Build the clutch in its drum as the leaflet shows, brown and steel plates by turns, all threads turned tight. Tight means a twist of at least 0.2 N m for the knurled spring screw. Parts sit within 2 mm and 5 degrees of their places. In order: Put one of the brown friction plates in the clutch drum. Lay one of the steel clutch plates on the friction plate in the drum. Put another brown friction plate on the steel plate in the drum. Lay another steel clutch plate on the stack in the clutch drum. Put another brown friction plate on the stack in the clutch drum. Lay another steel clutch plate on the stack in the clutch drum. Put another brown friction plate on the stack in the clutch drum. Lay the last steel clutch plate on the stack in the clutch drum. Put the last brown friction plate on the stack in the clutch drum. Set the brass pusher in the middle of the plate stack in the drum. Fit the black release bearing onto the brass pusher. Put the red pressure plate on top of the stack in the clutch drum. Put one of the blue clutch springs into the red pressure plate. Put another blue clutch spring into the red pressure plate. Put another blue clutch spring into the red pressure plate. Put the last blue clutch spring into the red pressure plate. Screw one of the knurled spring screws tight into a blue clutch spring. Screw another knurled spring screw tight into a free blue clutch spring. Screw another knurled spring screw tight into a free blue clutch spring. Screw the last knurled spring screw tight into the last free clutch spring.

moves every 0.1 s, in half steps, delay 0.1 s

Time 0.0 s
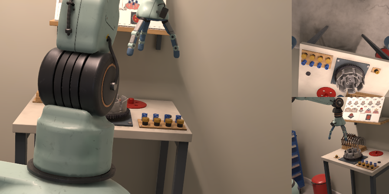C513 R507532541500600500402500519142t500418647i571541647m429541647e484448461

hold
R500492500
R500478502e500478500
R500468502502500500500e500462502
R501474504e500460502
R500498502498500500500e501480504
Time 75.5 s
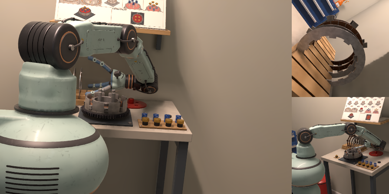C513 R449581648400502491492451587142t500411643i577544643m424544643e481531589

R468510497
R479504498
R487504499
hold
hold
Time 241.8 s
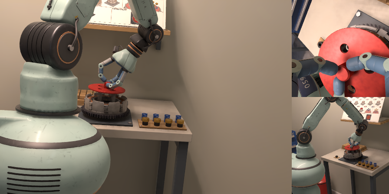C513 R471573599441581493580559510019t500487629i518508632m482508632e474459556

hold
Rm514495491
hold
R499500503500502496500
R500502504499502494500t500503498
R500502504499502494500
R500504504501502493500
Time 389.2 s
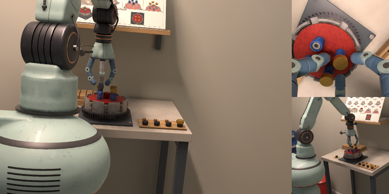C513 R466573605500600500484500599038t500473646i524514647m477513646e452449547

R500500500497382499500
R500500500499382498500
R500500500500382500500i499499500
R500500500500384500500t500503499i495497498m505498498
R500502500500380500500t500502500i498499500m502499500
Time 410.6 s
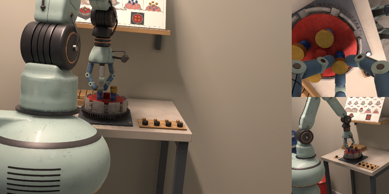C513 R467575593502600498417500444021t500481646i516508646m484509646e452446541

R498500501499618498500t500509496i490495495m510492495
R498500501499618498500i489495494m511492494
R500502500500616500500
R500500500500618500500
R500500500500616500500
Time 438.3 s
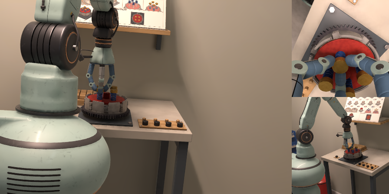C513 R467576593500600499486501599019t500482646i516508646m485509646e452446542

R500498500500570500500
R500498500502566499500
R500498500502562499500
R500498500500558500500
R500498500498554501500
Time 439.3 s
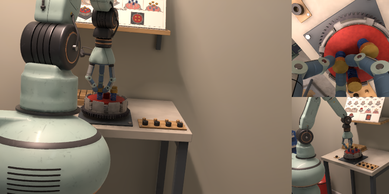C513 R467576593500600500582500557019t500482646i516508646m486509646e452446542

R500498500500542500500
R498498501500542500500t500518491i474491485m521483485
R498498501500540500500
R500498500500532500500
R500498500500520500500i473493484m520481485
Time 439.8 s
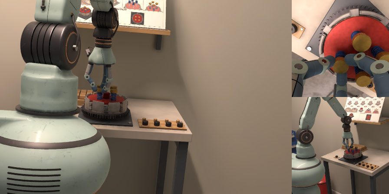C513 R467576593500600500598500519019t500482646i517506646m487511646e452446542

R501498502500516500500
R501498502500516500500i472494484m519480485
R500498500500514500500
R500498500500514500500
R500498500500516500500i471495484m518479484
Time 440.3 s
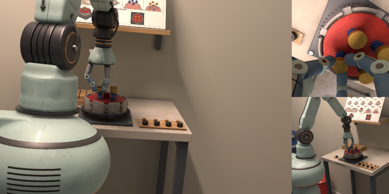C513 R467576593500600500600500506019t500482646i517506646m487511646e452446542

R500498500500516500500
R500498500500516500500
R500500500500496500500t501518491i471497484m518478485
hold
Rt501518491i471497484m517477484
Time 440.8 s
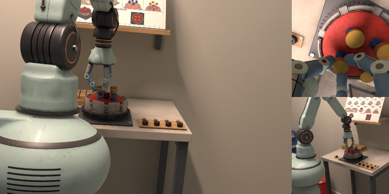C513 R467576593500600500600500501019t500482646i516507646m486510646e452446542

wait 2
R498494501t500510495i483497492m512488492
R498488501t500501500i498500500m501499500
R498480501t500498500i502501500m499501500
R498476501t500496500i503502500m497501500
R500478500t500493500i506504500m494503499
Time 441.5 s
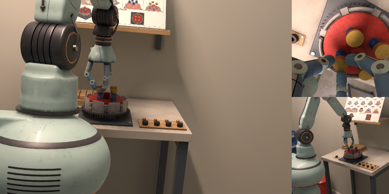C513 R467573593500600500600500501022t500481646i517508647m485511647e452445540

R500482500i505504500m493502500
R500488500
Ri501502500
hold
hold
R502490499t500488500i510506500m490505500
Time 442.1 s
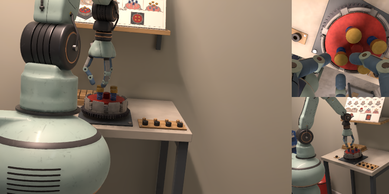C513 R467570593500600500600500500035t500475646i522512647m478513647e451444537

R505476498t500483500i515509500m485508500
R519454487t500485500
R531440475
R544432465
R551436462
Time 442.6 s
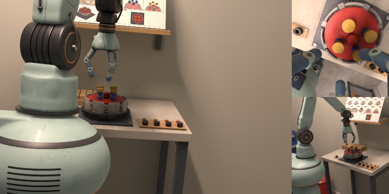C513 R471561591500600500600500500068t500458647i536521647m464521647e450441530

R542452471
R525470482
R512486493
hold
R500500500
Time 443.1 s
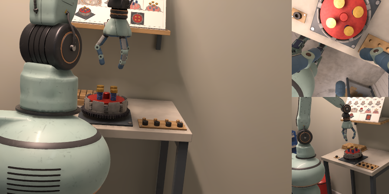C513 R480550584499600500600501500070t500457647i537521647m463522647e448438520

R500500500
hold
hold
hold
hold
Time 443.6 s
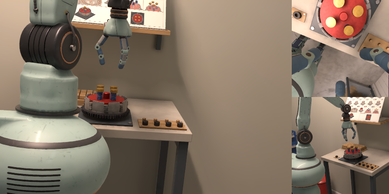C513 R480550584500600500600500500070t500457647i537521647m463522647e448438520

hold
hold
hold
hold
hold
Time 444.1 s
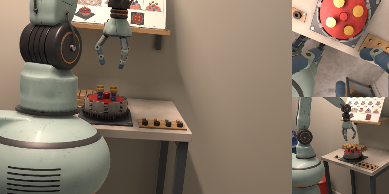C513 R480550584500600500600500500070t500457647i537521647m463522647e448438520

done
